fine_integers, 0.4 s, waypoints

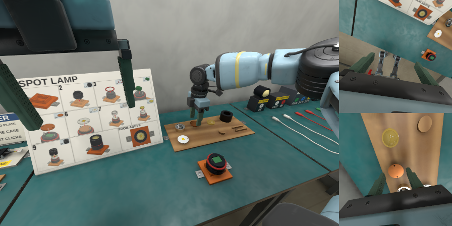R 608 -377 42, 1 0 -100, -98 21 0, 57. L 431 -12 289, 0 0 -100, 0 -100 0, 110. Base. Camera 238 -42 377, 75 -40 -53, -47 -88 0
60782,-37744,4166,-19741,24363,-14,5692,43128,-1171,28898,31412,-6,-8,11000,0,0,0

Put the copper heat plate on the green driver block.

60628,-37746,2636,-19715,24334,15,5692,43127,-1165,28895,31413,-6,-8,11000,1,0,0
